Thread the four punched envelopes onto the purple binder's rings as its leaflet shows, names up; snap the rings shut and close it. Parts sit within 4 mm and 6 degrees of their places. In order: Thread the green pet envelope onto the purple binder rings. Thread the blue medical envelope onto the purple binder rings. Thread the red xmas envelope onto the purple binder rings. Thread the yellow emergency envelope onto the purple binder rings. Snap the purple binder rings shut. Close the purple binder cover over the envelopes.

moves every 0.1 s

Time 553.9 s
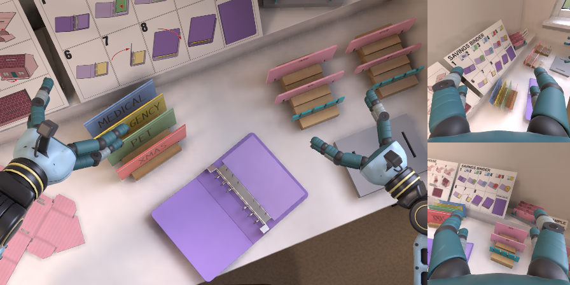C575 R561769330438507578577484562112t519434631i519566631m481566631r481434631e595784213 L450723319539550578585513449112t519566631i519434631m481434631r481566631e401760247

R500500499 L500499499
B496503496
B486511486
B473521472
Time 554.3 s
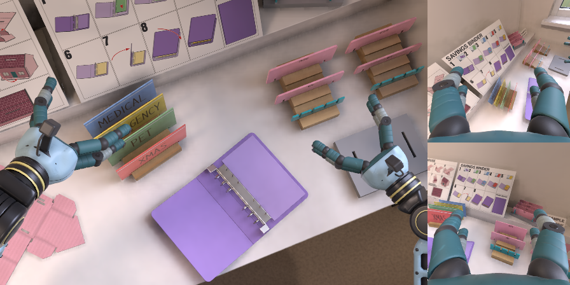C575 R562770326440507580578485561112t519434631i519566631m481566631r481434631e594784209 L451723318540550576584513447112t519566631i519434631m481434631r481566631e400760246

B462529461
L496499493 B457533456
R498498497 B458532458
B465527465
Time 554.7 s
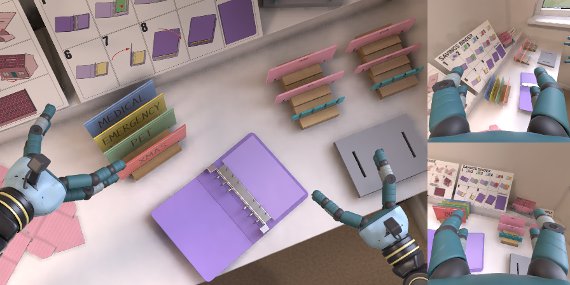C575 R561768301450507586585484551112t519434631i519566631m481566631r481434631e581784184 L450722305549549572577513438112t519566631i519434631m481434631r481566631e393760243

B477518477
hold
hold
hold
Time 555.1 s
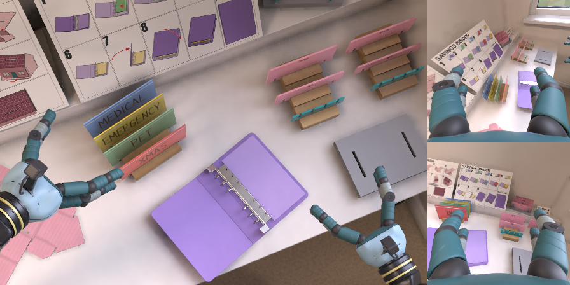C575 R561769297452507587586484548112t519434631i519566631m481566631r481434631e575784175 L450723305551550570575513436112t519566631i519434631m481434631r481566631e390760242

hold
hold
hold
hold
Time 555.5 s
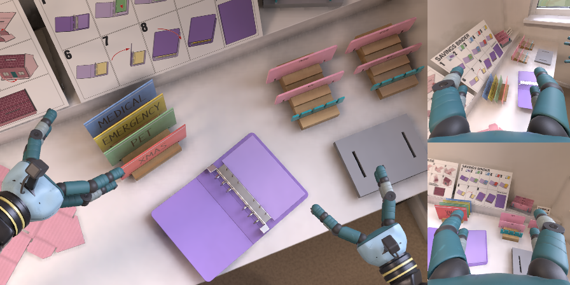C575 R561769296452507587586484549112t519434631i519566631m481566631r481434631e575784175 L450723304551550570576513436112t519566631i519434631m481434631r481566631e390760242

hold
hold
hold
hold
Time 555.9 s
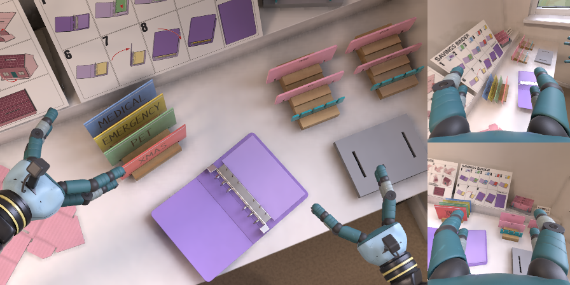C575 R562769297452507587586484549112t519434631i519566631m481566631r481434631e575784175 L450723305551550570575513436112t519566631i519434631m481434631r481566631e390760242

hold
hold
R494497502499496499500t500502500i500498500m500498500r500502500 L497507504498502500500t500498500i500503500m500503500r500497500
R486493505497492497500t500512500i500488500m500488500r500512500 L494515509496504500500t500488500i500512500m500512500r500488500
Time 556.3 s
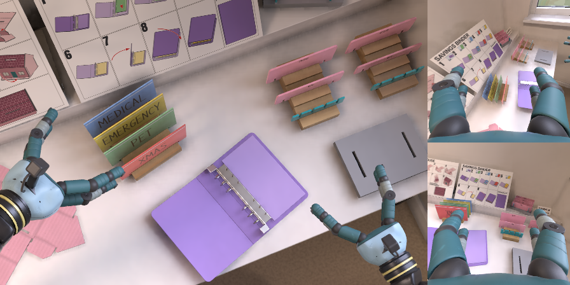C575 R561769297451508587585484550112t519435631i519565631m481565631r481435631e575784176 L450724305552550569575512435112t519565631i519435631m481435631r481565631e390761242

R476487509496486495500 L491526514495506500500t500488500i500512500m500512500r500488500
R469484512494482493500t500511500i500489500m500489500r500511500 L489535517494507499500t500489500i500511500m500511500r500489500
R465482512493479492500t500511499i500490499m500490499r500510499 L489543517494507499500t500489500i500511500m500511500r500489500
R463481512492478491500t500511500i500489500m500489500r500511500 L490548517494507499500t500489500i500511500m500511500r500489500
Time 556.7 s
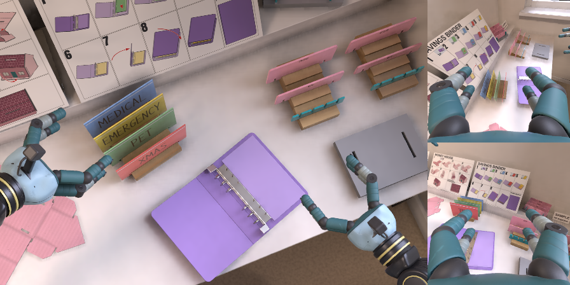C575 R552765300439515578576482563088t519448631i519552631m481552631r481448631e584784186 L447733310557553563571508430088t519552631i519448631m481448631r481552631e392765238

R463481511491478490500t500511500i500489500m500489500r500511500 L491551514495506499500t500489500i500511500m500511500r500489500
R462481511491478490500t500512500i500488500m500488500r500512500 L491553513496505499500t500489500i500511500m500511500r500489500
R462480512491478490500t500512500i500489500m500489500r500511500 L490554510496504500500t500489500i500511500m500511500r500489500
R460480512491477490500t500512500i500489500m500489500r500511500 L489555509497503500500t500489500i500511500m500511500r500489500
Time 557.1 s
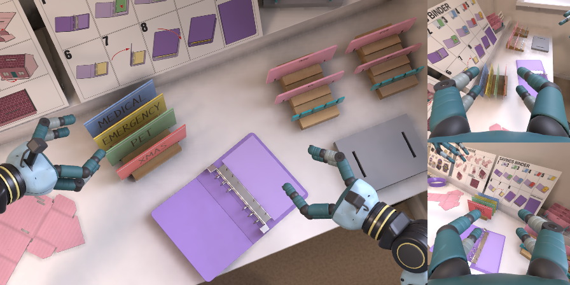C575 R539759304423530557554483582057t519465631i519538631m481538631r481462631e592779204 L444751315561556556566503425058t519536631i519462631m481462631r481538631e395772231

R458479513491477490500t500512500i500488500m500488500r500512500 L489555507497503500500t500488500i500511500m500511500r500489500
R457478513491477490500t500512500i500488500m500488500r500512500 L489555506498504499500t500488500i500512500m500512500r500488500
R456479512491478490500t500512500i500488500m500488500r500512500 L491555505497504499500t500487500i500512500m500512500r500488500
R455480511491478490500t500512500i500487500m500487500r500513500 L493556505497504499500t500487500i500513500m500513500r500487500
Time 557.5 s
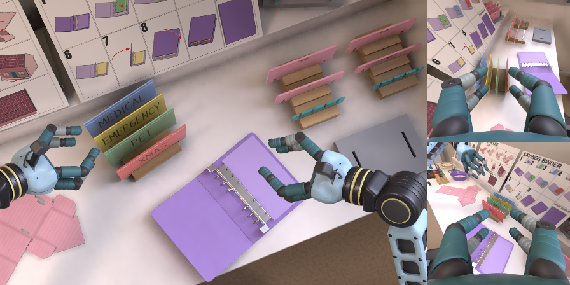C575 R525753308416543534531487594030t519479631i519525632m481525632r481475632e592772225 L441768317564557551562500422031t519521632i519475632m481475632r481525632e398776224

R456485509491478489500t500506500i500488500m500488500r500512500 L495555506497504500500t500494500i500512500m500512500r500488500
R458489507491479489500t500504500i500494500m500494500r500506500 L498554506497503499500t500495500i500506500m500506500r500494500
R462494506491480489500t500502499i500497499m500497499r500503499 L500550506498503499500t500498499i500502499m500502499r500498499
R467499504492481490500t500506498i500493497m500493497r500507497 L502545506498503499500t500494498i500507497m500507497r500493497
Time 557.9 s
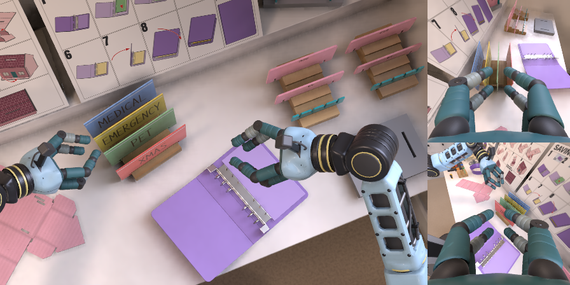C575 R514751310416553513511494599016t519484631i519517631m481517631r481483631e584762243 L440783319567557548560497420017t519515631i519483631m481482631r481517631e401779221

R475502502493484491500t500501500i500498500m500498500r500502500 L503537505t500499500i500503500m500503500r500497500
R483503500495487493500 L503529504499502500500
R490502499i500501501m500501501r500499501 L503518502
hold
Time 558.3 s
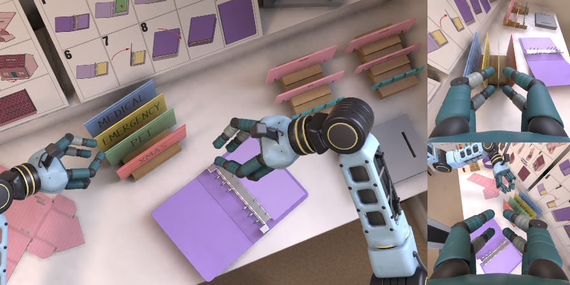C575 R507752311420560495494500600013t519486631i519515631m481515631r481485631e578755251 L441794321568557545557496418012t519514631i519485631m481485631r481515631e403780221

hold
hold
R501499499500500500500
hold
hold
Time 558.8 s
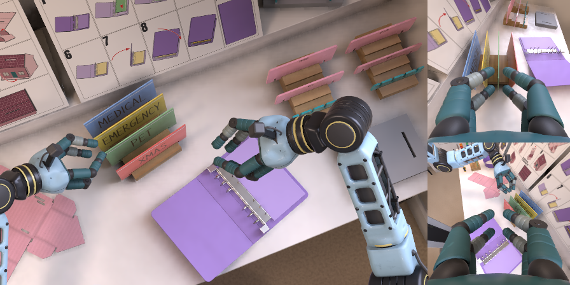C575 R506752311421561495494500600013t519486631i519515631m481515631r481485631e577755251 L441794321568557545557496418013t519514631i519485631m481485631r481515631e403780221

hold
hold
R501499498 L501499498
L501498498
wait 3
L504505501
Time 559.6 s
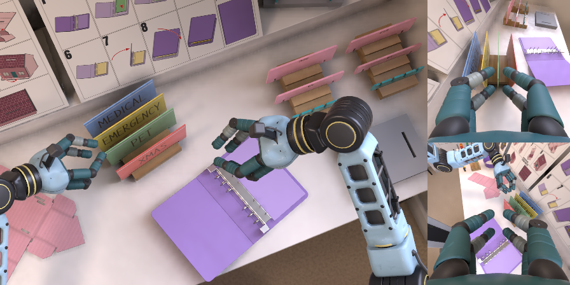C575 R506752310421561495494500600013t519486631i519515631m481515631r481485631e577755251 L441794321568558545557496418013t519514631i519485631m481485631r481515631e403780221

L508512504
L512518507
L514521508
L514521508
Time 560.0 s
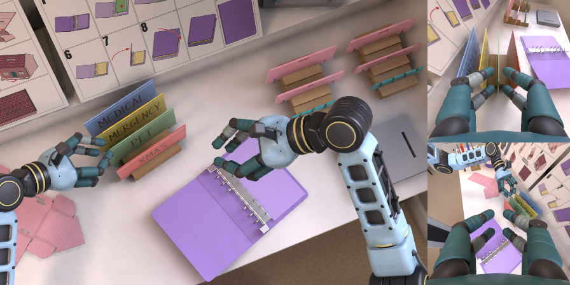C575 R506752310421561495494500600013t519486631i519515631m481515631r481485631e577755251 L444799323568557545557496418013t519514631i519485631m481485631r481515631e405781222

L514521507
L513520506
L511517505
L508512503
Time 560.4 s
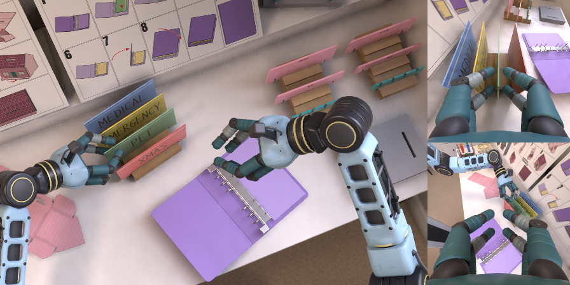C575 R506752310421561495494500600013t519486631i519515631m481515631r481485631e577755251 L448806325568557545557496418013t519514631i519485631m481485631r481515631e408782224

hold
hold
hold
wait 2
Lt500494500i500506500m500506500r500494500
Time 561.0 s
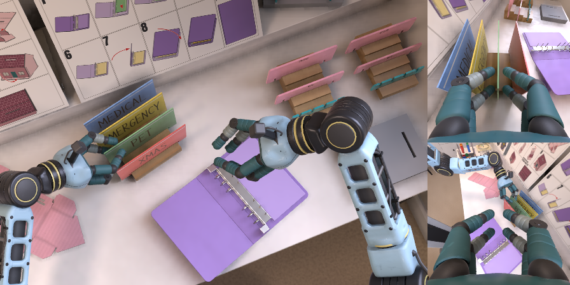C575 R507752310421561495494500600013t519486631i519515631m481515631r481485631e577755251 L449807326568558545557496418012t519514631i519486631m481485631r481515631e409783224

hold
Lt500494500m500506500r500494500
Lt500494500i500506500m500506500r500494500
R501499498 L501492499t500495498i500507497m500507497r500493497
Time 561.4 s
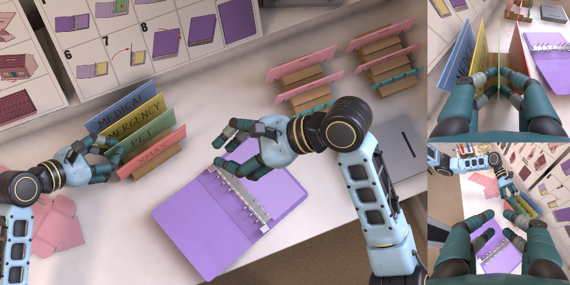C575 R506752311421561495494500600013t519486631i519515631m481515631r481485631e577755251 L449807326568558545557496418000t519508632i519491632m481491632r481508632e409783224

L501480499t500487493i500520489m500520489r500480489
L500463499t500479487i500532478m500531478r500470479
L500447499t500477485i500534475m500534475r500467476
L501435498501503500500m500533476
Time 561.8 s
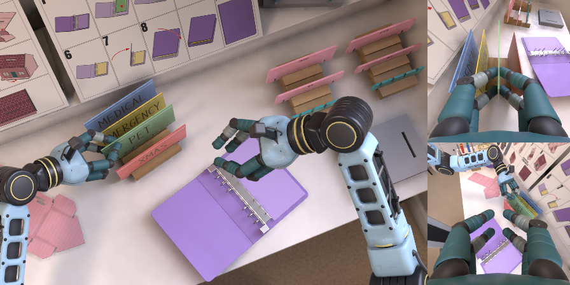C575 R507752310421561495494500600013t519486631i519515631m481515631r481485631e577755251 L449798326568558545558496418000t519506630i519494631m481494630r481506630e407781226

L502430495501508499500
L505434487502514499500
L508443475502520500500t500479487
L514455467502523500500
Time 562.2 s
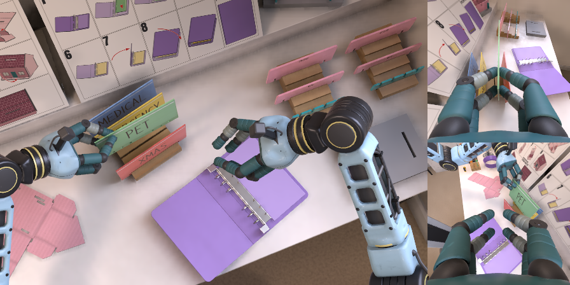C575 R507752310421561495494500600013t519486631i519515631m481515631r481485631e577755251 L450778323573557538548497413000t519505630i519494631m481494630r481506630e402777231

L521465465502525499500e498493515
L526474469501526498500
L527481474501526498500
R501500499 L525486479501523498500
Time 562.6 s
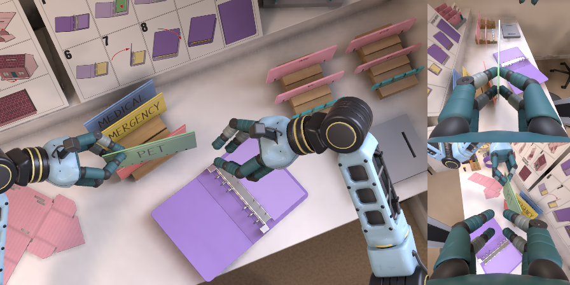C575 R507752310421561495494500600013t519486631i519515631m481515631r481485631e577755251 L457769313581556519524499403000t519505630i519494631m481494630r481506630e402775236

L522490483501519498500
L517493487501514498500
hold
hold
